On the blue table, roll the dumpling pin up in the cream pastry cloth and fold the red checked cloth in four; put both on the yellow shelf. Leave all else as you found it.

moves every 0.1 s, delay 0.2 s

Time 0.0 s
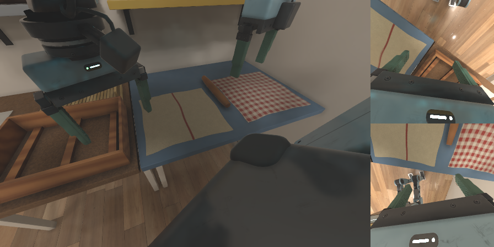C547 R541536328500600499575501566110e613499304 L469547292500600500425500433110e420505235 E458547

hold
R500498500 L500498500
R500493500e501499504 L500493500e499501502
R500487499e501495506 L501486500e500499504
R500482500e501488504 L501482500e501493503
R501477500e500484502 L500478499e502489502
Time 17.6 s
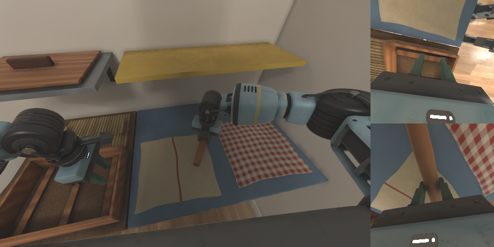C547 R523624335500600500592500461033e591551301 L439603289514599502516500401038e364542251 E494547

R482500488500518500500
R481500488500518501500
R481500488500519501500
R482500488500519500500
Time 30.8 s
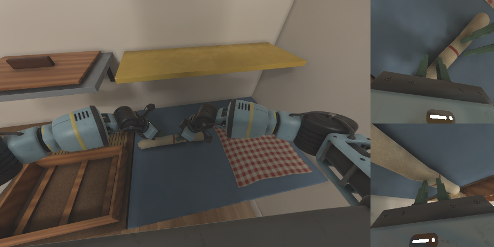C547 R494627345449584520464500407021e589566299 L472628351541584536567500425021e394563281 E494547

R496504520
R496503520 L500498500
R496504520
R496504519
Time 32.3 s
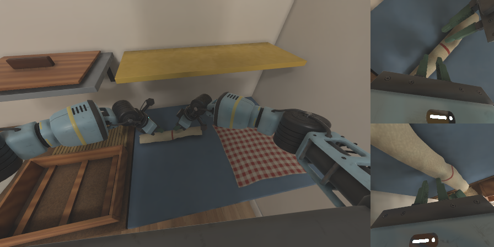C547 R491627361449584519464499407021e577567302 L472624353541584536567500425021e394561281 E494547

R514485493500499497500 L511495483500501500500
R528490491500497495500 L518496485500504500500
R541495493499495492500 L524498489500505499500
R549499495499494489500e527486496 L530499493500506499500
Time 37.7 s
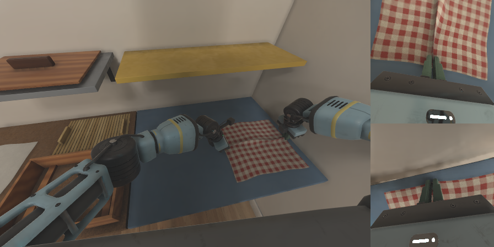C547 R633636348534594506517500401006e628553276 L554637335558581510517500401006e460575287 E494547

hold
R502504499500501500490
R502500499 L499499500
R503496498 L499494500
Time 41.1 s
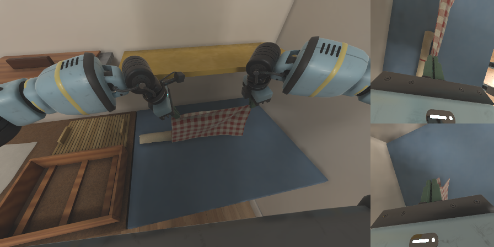C547 R570587353530592524518520404002e613534290 L492588339538589526519520404002e403541288 E494547

R484515494504500501500e494503504 L483515494503499504500
R493520491504500501500 L493521492504500503500e492504495
R500524488504500501500 L499524488504500502500
R504528482505500501500 L503527482505500501500
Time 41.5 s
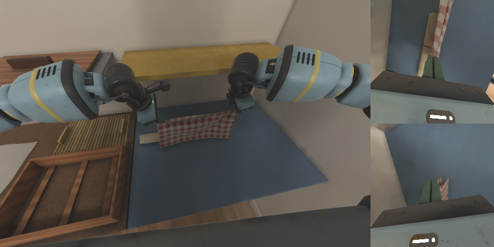C547 R558592351529591529518525405002e607535294 L479593336530591529518525405002e395542284 E494547

R505530476506500501500 L505530477505500501500
R506529472506500501500 L505529472505500502500
R507529469505500501500 L506529469505499502500
R507529466505500501500 L507529467506499501500
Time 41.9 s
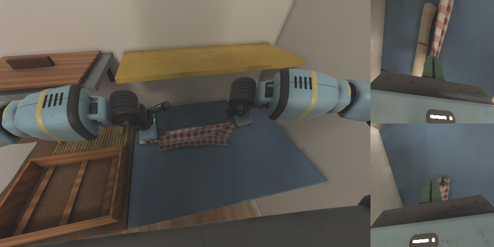C547 R558604343528589536518532407002e611541291 L480604329529589536518532407002e393547282 E494547

R507529464505500501500 L507529465505500501500
R507527464504500501500 L506528464504500501500e504522499
R507525465503500501500 L507526465504500501500e506522500
R507524466502500501500 L507524467503500501500e508523500
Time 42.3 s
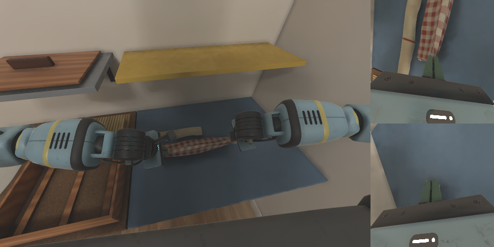C547 R561615331527586542517539409002e618548286 L482615316527586542518539410002e393556281 E494547

R507522468502500501500 L506522469502500501500
R506518472 L506518472
R505515476e502508496 L505515475
R503512481 L504511481
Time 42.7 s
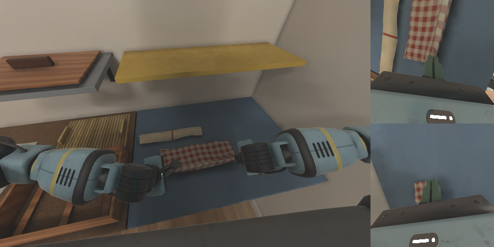C547 R564626314526585547517544412002e622555282 L485627300526584547517544412002e396566281 E494547

R502509486 L503509486
R502505491 L502506491
R501502494 L501503495
hold
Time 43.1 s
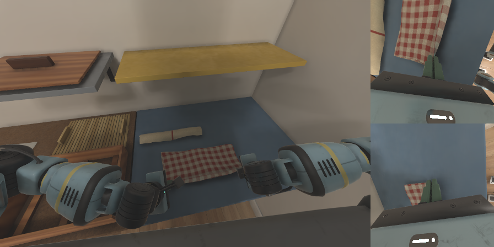C547 R565632305526584547517544412002e623558280 L487633291526584547517544412002e398573280 E494547

hold
hold
hold
R499501498 L498500498
R497501495499500499500 L496501495499500500500
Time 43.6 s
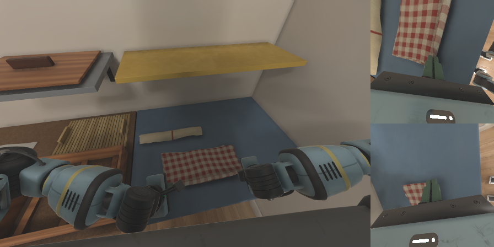C547 R566632304526585547517544412002e623559280 L487633289526584547517544412002e399574280 E494547

R493501491497500499500 L493501491497500499500
R489501489496500499500 L490501488496500499500
R487501488496500499500 L487501488496500499500e486495493
R486501488496500499500 L486501488496500499500
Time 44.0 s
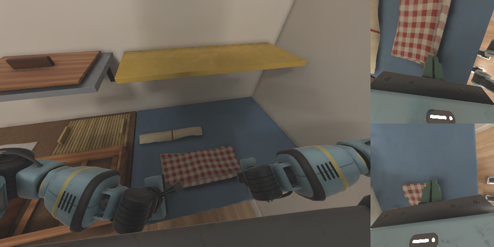C547 R564633302526585545517542411002e622560281 L486634287527585545517542411002e397574278 E494547

R487501489496500499500 L486501489496500499500
R488501490496500499500 L486501490496500500500
R490500492497500500500 L490501492497500500500
R493500495498500500500 L493500495498500500500
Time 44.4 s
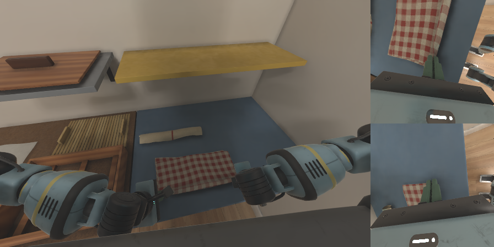C547 R559633297527587540518537409002e616562286 L481634283528587540518537409002e390572275 E494547

L497500497
hold
L500500500
hold
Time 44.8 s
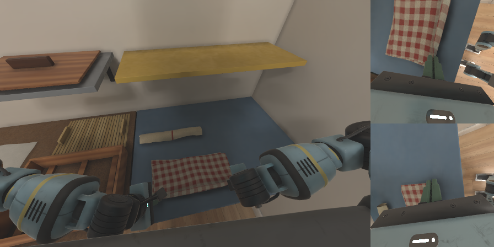C547 R555633294528589537518533407002e612563288 L477634280528589537518533407002e387571272 E494547

R500500500500500500526 L500500501500500500526
R500499502 L499499503
R499498504 L499498504
R499498503 L499498503
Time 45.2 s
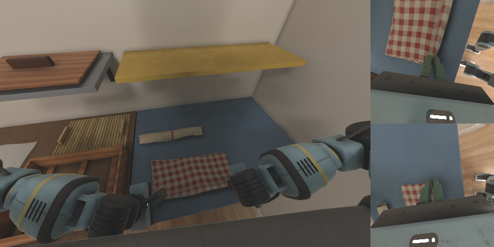C547 R555633294528589537518533407015e613563288 L477634280528589537518533407015e387571272 E494547

R499498501 L499498501
R498496499 L499496499499500500500
R498493498 L498493498497500499500
R497490497 L497490497493500498500
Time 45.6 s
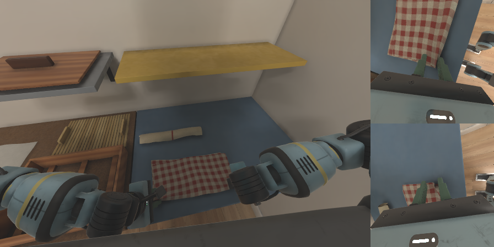C547 R555632295528589537518533407028e612563288 L476633281528589537518533407028e386570272 E494547

R496487496500500500532e496492505 L497487496489500498514e492479500
R494486500499497500500 L499485498487497497500
R492486506497493499500 L502485502488493496500
R487490512494486499500 L507489504492487496500
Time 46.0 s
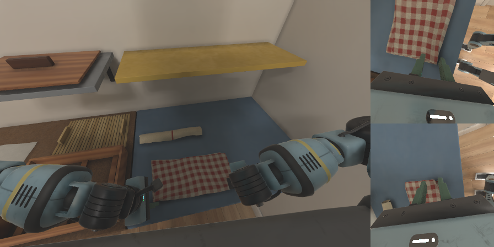C547 R553627294527589537518533407036e611561289 L475628280530592526519521404042e383565272 E494547

R483494516492481500500 L512494504497481497500
R481498518491477500500 L515497503500477497500
R480499518490475500500 L516498503501476497500e524517514
R479499518490474499500 L516499503502475497500e527518515
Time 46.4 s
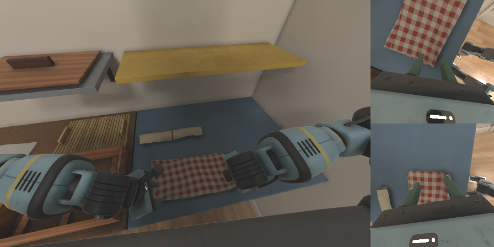C547 R547624299520592533539524411060e610555291 L479624281530593524541510409042e385563274 E494547

R479500517490474499500 L516499503503475498500
R480500517490474500500 L515499503502475498500
R481499517490474500500 L515499502502475497500
R481500516490474500500 L515499502502475497500
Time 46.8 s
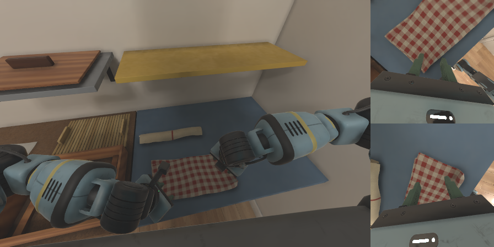C547 R538623307509597524571511430060e608551293 L486623282522591536572510431042e397571279 E494547

R480500516490474500500 L515498502502475497500e538511511
R480499517490474499500 L515498502502475498500e540498515
R481499516490474499500 L515499502502475498500e540492516
R478501513490475499500 L518501502502475497500e542491514
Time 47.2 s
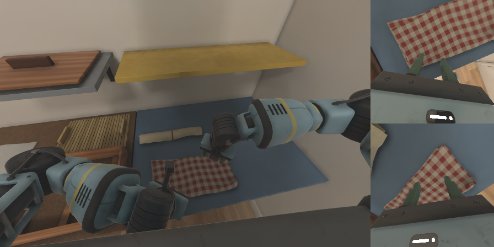C547 R529623315502599511592503461060e603548296 L492623283510589545592508463042e412579283 E494547

R474503509490476499500 L522502502501476497500e544491512
R467504503491477500500 L530504505500478496500e546487510
R464507496492479500500 L535507506500481496500e547483508
R469507494494484500500 L531507505500485497500e538483506
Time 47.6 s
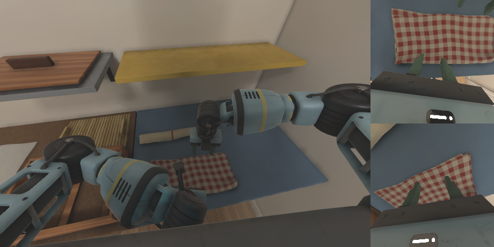C547 R521623320501600498600499493060e592548301 L499623284498588548600505495042e430576289 E494547

R479505495496490500500 L521505503499491497500e525487503
R490502498 L511502502499496498500e511493502
R497500500500499500500
R500500500
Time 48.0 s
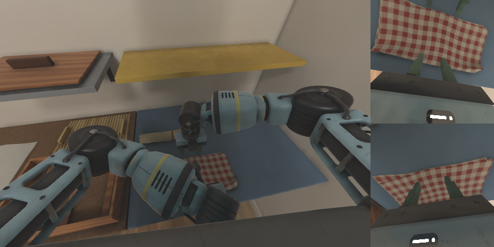C547 R507626318502599488598500518060e578552305 L512626286491588546598500518042e447569291 E494547

hold
L500501501501500500500
L502504506504500501500e506492501
L505508513507500501500e512486502
L507512518509500502500e515491501
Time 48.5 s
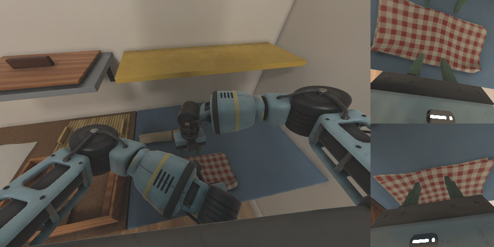C547 R507626318502599488598500518060e577552305 L513626286492588546598500518042e448569292 E494547

L507517519510500502500e515501498
L504518513507500501500
L501517505
L501512499
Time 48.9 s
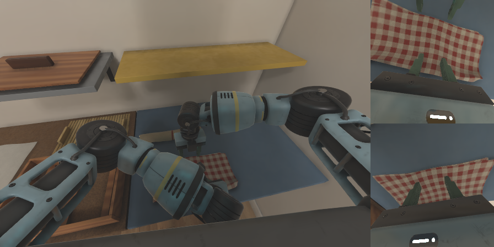C547 R507626318502599488598500518060e577552305 L515630292490583555598500518042e454566291 E494547

L501506497
L501503494500500500500
L502503490
L502503490
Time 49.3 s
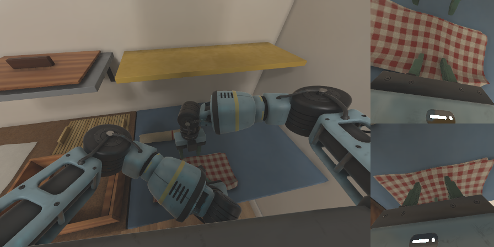C547 R507626318502599488598500518060e578552305 L516636294489580559598500518042e455568291 E494547

L501503492
hold
hold
hold
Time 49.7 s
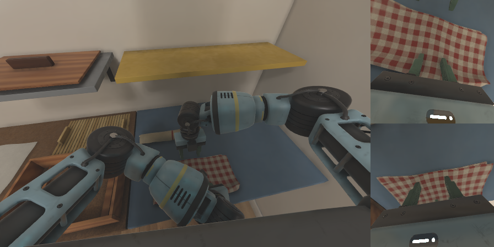C547 R507626318502599488598500518060e577552305 L517636291489579560598500519042e457569290 E494547

hold
hold
L499498497
R501501499 L499492495497501500500
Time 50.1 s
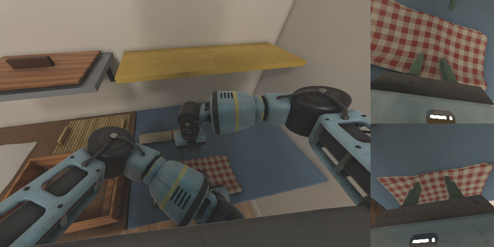C547 R507626318502599488598500518060e577552305 L517636291489579560598500519042e457569290 E494547

R503504497500502500500 L496487491494502499500
R505508494500503500500 L494487484490503498500
R505514494500503500500 L493495483490503498500
R504518495499502500500 L495505486492502499500
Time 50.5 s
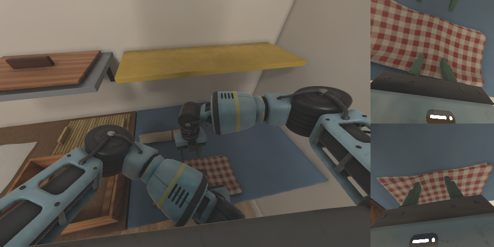C547 R507627317502599488599500517060e578552305 L516633288490582556599500517042e455568291 E494547

R502519497 L498512491495501499500
R501517499 L499514496
R500512500 L499511499
R499507500 L500507500
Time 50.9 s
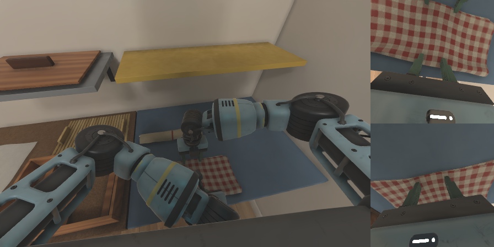C547 R509634315502599487599500514060e579556304 L514634282494588547599500514042e450570291 E494547

R500505500
hold
hold
R499504499500500500490
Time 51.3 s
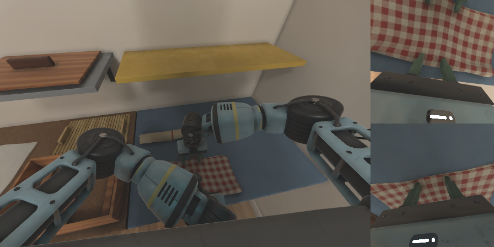C547 R509636316501599487599500514060e579558304 L514637282494588547599500514042e450571291 E494547

R497504499500500500490 L500503500499500500490
R498504499500500499490 L499503500499500500490
R499504500500500500490 L498503500500500500490
R501504500499500500490 L497503500500500500490
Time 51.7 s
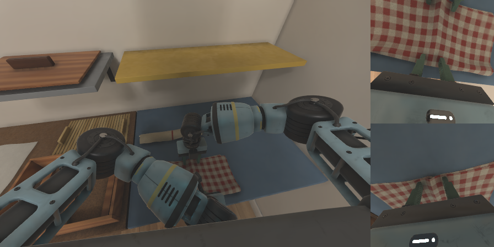C547 R508636315501599488599500514044e579558304 L514636282494588547599500514033e450571291 E494547

R501504500499500500490 L499503500499500500490
R501504500500500499490 L500503500499500500490
R501504500500500499490 L500503500500500500492
R501504500500500500490 L500503500500500500493
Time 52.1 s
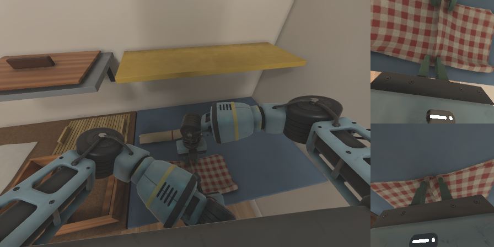C547 R508636315501599487599501514031e578558304 L513636282493588547599500514015e450571291 E494547

R501504500500500500490
R501504500500500500492
R500504500499500500494
hold
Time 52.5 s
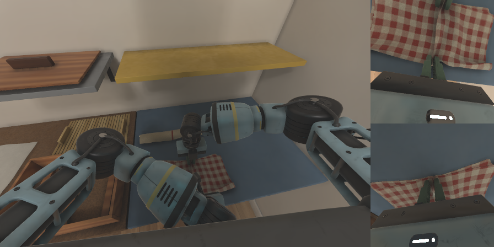C547 R508636315501599488599500514006e578558304 L513636282493588547599500514007e450571291 E494547

R500503499 L500502500
R500499499 L500498500e500495502
R500492500 L500492500
R500483500500500500495 L500483500
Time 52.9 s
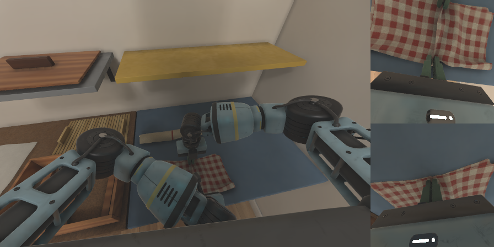C547 R508636315501599487599500513003e578558304 L513636282493588547599500514007e450571291 E494547

R500477500 L500477500
R500481500 L500481500500500500495
R500488500 L500488500
R500494500 L500494500
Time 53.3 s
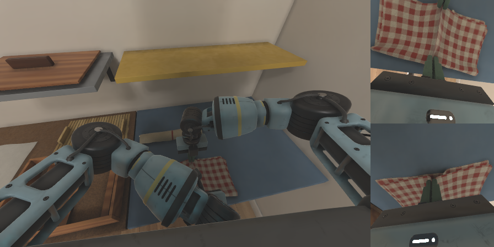C547 R508629315501599487599500514002e579554304 L513629282494588547599500514002e450567292 E494547

R500498500
hold
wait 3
R500502500 L500502500
R500504499498500499500 L500505500
